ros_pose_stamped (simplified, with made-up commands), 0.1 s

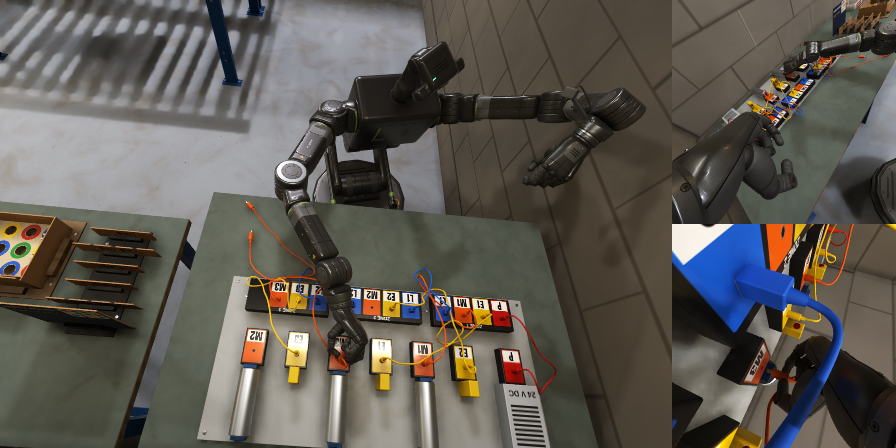R 870 -349 891, 72 -53 -45, 57 82 -5, 0, tips 18 35 106, 19 56 108, 7 44 63, -10 42 56, -22 41 51. L 537 198 1104, -18 -18 -97, -70 71 0, 12, tips 17 -28 107, 18 -66 108, 6 -44 74, -10 -40 66, -22 -39 60. Base. Camera 926 -438 1742, -45 16 -88, 19 98 8
right_pose: {position: {x: 0.8695, y: -0.3494, z: 0.8912}, orientation: {x: 0.244, y: 0.816, z: -0.178, w: 0.493}}
right_gripper: {position: 0.0001}
right_thumb: {thumb_x: 0.0175, thumb_y: 0.0353, thumb_z: 0.1061}
right_index: {index_x: 0.0187, index_y: 0.0565, index_z: 0.1082}
right_middle: {middle_x: 0.0068, middle_y: 0.0443, middle_z: 0.0627}
right_ring: {ring_x: -0.0096, ring_y: 0.0420, ring_z: 0.0561}
right_little: {little_x: -0.0216, little_y: 0.0412, little_z: 0.0512}
left_pose: {position: {x: 0.5372, y: 0.1976, z: 1.1044}, orientation: {x: 0.378, y: -0.917, z: 0.050, w: 0.119}}
left_gripper: {position: 0.0123}
left_thumb: {thumb_x: 0.0175, thumb_y: -0.0278, thumb_z: 0.1068}
left_index: {index_x: 0.0176, index_y: -0.0665, index_z: 0.1077}
left_middle: {middle_x: 0.0058, middle_y: -0.0436, middle_z: 0.0740}
left_ring: {ring_x: -0.0097, ring_y: -0.0399, ring_z: 0.0663}
left_little: {little_x: -0.0217, little_y: -0.0393, little_z: 0.0595}
base: {forward: 0.0000, left: 0.0000, turn_left: 0.000}

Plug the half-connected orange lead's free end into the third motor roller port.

right_pose: {position: {x: 0.8684, y: -0.3490, z: 0.8839}, orientation: {x: 0.245, y: 0.816, z: -0.178, w: 0.493}}
right_gripper: {position: 0.0000}
right_thumb: {thumb_x: 0.0205, thumb_y: 0.0593, thumb_z: 0.0891}
right_index: {index_x: 0.0237, index_y: 0.0325, index_z: 0.0902}
right_middle: {middle_x: 0.0068, middle_y: 0.0453, middle_z: 0.0627}
right_ring: {ring_x: -0.0106, ring_y: 0.0430, ring_z: 0.0561}
right_little: {little_x: -0.0216, little_y: 0.0422, little_z: 0.0512}
left_pose: {position: {x: 0.5365, y: 0.1977, z: 1.1049}, orientation: {x: 0.378, y: -0.917, z: 0.051, w: 0.119}}
left_index: {index_x: 0.0173, index_y: -0.0666, index_z: 0.1076}
left_middle: {middle_x: 0.0057, middle_y: -0.0436, middle_z: 0.0736}
left_ring: {ring_x: -0.0098, ring_y: -0.0403, ring_z: 0.0656}
left_little: {little_x: -0.0216, little_y: -0.0393, little_z: 0.0596}
base: {forward: 0.0000, left: -0.0001, turn_left: 0.000}
